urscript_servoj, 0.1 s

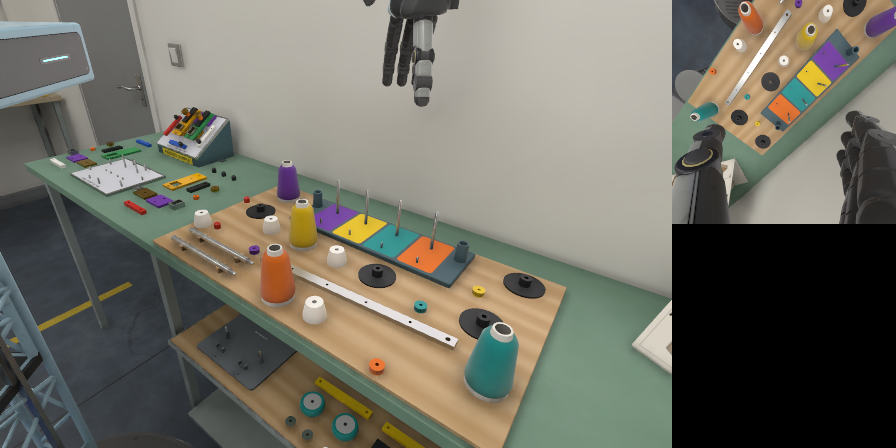R joints -34 39 -10 94 9 47 -70, 695 322 406, 0 0 -100, 0 100 0, 152, tips 0 -92 176, 30 90 178, 0 90 178, -30 90 178. Torso joints 815. Base. Camera 531 -416 526, 3 87 -49, 100 -3 2
servoj([-0.5966, 0.6843, -0.1796, 1.6491, 0.1565, 0.8217, -1.2205])
rq_move(0)
set_thumb([0.000, -0.092, 0.176])
set_index([0.030, 0.090, 0.178])
set_middle([0.000, 0.090, 0.178])
set_ring([-0.030, 0.090, 0.178])
set_torso([0.815])
set_base([0.000, 0.000, 0.0000])

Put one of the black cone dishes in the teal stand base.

servoj([-0.5857, 0.6892, -0.1847, 1.6442, 0.1618, 0.8230, -1.2122])
set_thumb([0.000, -0.089, 0.176])
set_index([0.030, 0.087, 0.178])
set_middle([0.000, 0.087, 0.178])
set_ring([-0.030, 0.087, 0.178])
set_base([0.000, 0.000, 0.0002])
